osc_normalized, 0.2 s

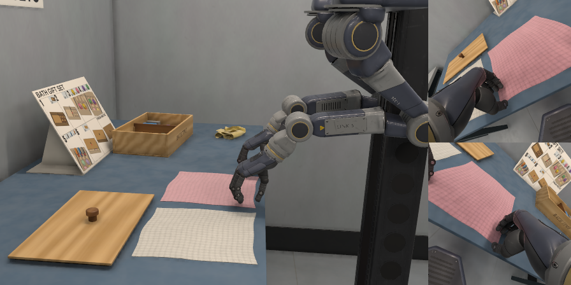R 279 -100 26, 1 5 -100, 100 0 1, 30, tips 15 25 124, 21 69 125, 4 70 125, -13 70 122, -27 72 109. L 292 121 26, 1 -4 -100, -100 1 -1, 30, tips 15 -24 125, 21 -69 125, 4 -69 126, -12 -70 122, -28 -72 109. Base. Camera 301 1261 475, 8 -96 -26, -100 -8 2

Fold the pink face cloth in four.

[0.000, 0.001, -0.038, 0.000, 0.000, 0.000, 0.39, 0.000, 0.000, 0.000, 0.000, 0.000, 0.000, 0.000, 0.000, 0.000, 0.000, 0.000, 0.000, 0.000, 0.000, 0.000, 0.001, 0.005, -0.038, 0.000, 0.000, 0.000, 0.39, 0.000, 0.000, 0.000, 0.000, 0.000, 0.000, 0.000, 0.000, 0.000, 0.000, 0.000, 0.000, 0.000, 0.000, 0.000, 0.000, 0.000, 0.000]
